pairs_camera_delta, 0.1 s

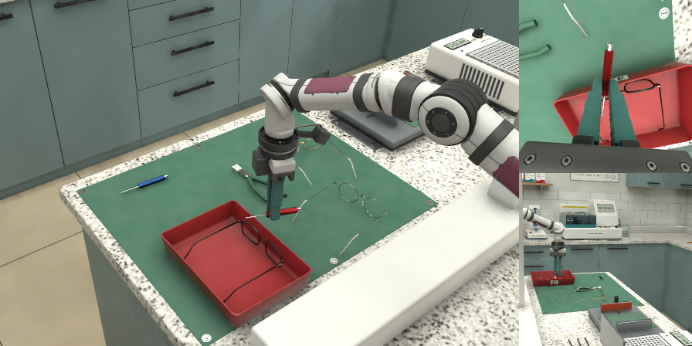R 26 69 1047, -4 79 61, 28 60 -75, 9. Camera 771, 4 -79 -61

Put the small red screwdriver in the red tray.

position x=-29 y=+18 z=-21 rotation rx=-0.8 ry=+15.1 rz=+12.0 grip=-9
